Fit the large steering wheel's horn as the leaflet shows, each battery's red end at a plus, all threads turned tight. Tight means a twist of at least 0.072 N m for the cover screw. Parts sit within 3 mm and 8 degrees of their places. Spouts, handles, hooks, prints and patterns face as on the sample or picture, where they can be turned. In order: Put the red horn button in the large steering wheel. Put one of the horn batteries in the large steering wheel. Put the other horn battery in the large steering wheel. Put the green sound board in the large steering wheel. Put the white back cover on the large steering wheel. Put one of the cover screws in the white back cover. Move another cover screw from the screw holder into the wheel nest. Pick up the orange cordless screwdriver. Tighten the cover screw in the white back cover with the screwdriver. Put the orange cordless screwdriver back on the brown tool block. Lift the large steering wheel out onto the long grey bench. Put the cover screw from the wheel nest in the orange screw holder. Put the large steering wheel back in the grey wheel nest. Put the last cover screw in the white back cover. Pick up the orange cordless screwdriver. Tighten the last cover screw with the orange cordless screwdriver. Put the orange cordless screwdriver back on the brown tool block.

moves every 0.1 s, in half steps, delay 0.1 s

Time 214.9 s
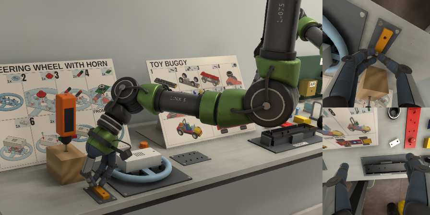C516 R601578629491599512580500560126t500425646i512574647m488574647e649540553 L468621499486598514441503419001t500511645i512490647m488494646e565553470

Lt500495497i500506497m500502498
Lt500495498i500505498
hold
hold
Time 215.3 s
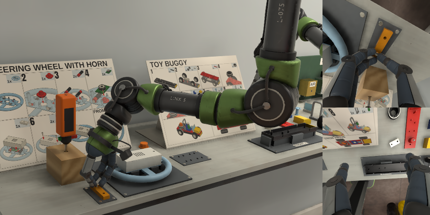C516 R601578629491599512580500560126t500425646i512574647m488574647e649540553 L468621499486598513441503419000t500510644i512491647m488496645e565553470

L501494499
L501490499
L501484499
L501482499499498499500t500497499i500506498
